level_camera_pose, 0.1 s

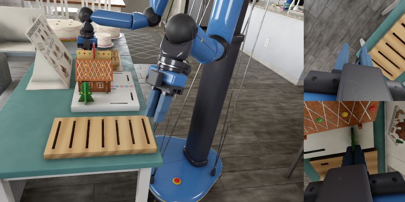R -289 444 1131, 0 100 0, -98 0 -18, 7. L 39 331 500, -19 94 -28, -63 10 77, 26. Base. Camera 549, 5 50 86, 100 -9 0
R428611533500600500402500482007 L510583375481594472437510577026 B500500500

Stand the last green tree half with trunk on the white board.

R428611533500600500402500482026
